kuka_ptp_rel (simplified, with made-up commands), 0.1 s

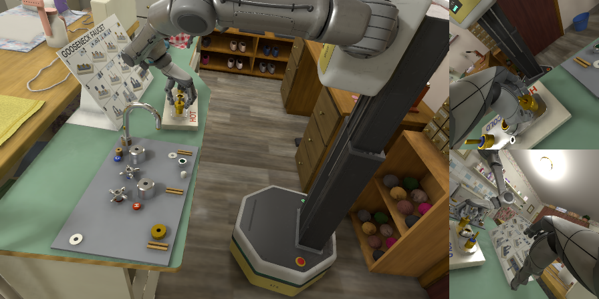R joints 58 66 -86 87 20 31 52, 699 -211 1031, 27 55 -79, 35 70 62, 104, tips 9 -10 133, 25 112 135, 6 113 135, -11 113 131. L joints 89 30 -124 61 -31 78 33, 581 111 923, 0 1 -100, 98 19 1, 37, tips 14 -23 134, 26 -76 136, 7 -77 135, -11 -47 60. Torso joints 813. Base. Camera 266 935 1479, 11 -75 -66, -96 -25 12

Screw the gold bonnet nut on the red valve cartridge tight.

R: PTP_REL {A1 -0.03, A2 0.01, A3 -0.01, A4 -0.08, A5 0.02, A6 0.12, A7 -0.01}
L: PTP_REL {A1 -0.83, A2 3.18, A3 1.01, A4 3.80, A5 2.43, A6 -6.49, A7 7.95}
L: GRIP(40.0)
L: SET_ring({ring_x 0.0, ring_y 1.0, ring_z 2.0})
